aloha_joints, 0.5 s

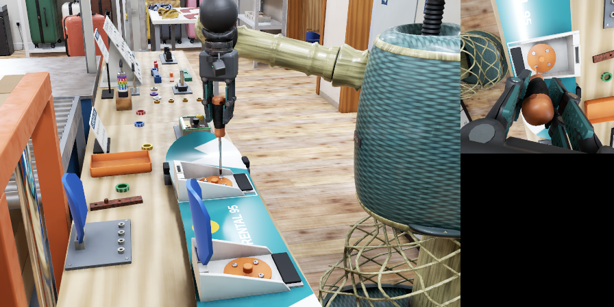R joints 99 21 106 111 105 105 -160, 567 88 229, -1 -1 -100, 96 -28 0, 30. Torso joints 453. Base. Camera 570 1203 600, -2 -92 -39, -100 2 0
[1.725, 0.362, 1.857, 1.939, 1.841, 1.836, -2.793, 0.27, 0.453, 0.000, 0.000, 0.000]

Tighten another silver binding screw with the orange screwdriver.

[1.747, 0.369, 1.831, 1.945, 1.853, 1.811, -2.827, 0.19, 0.453, 0.000, 0.000, 0.000]
